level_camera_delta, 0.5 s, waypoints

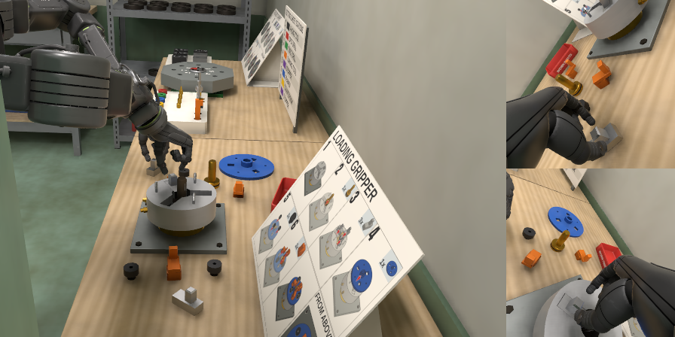R -136 459 948, 0 100 0, 82 0 57, 14, tips 12 21 104, 13 59 105, 6 36 62, -8 34 55, -18 33 50. L -216 546 1168, 3 100 5, -90 0 43, 14, tips 13 -20 104, 13 -59 105, 5 -36 63, -8 -34 55, -18 -33 49. Base. Camera 1447, 3 43 90, 100 -7 0

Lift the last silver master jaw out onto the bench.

R499523500500500500488t500508500i500491500m500500501r500499500l501500499 L499477500500500500501t500500500i500500500m499500500r500500499l501500500 B500500500
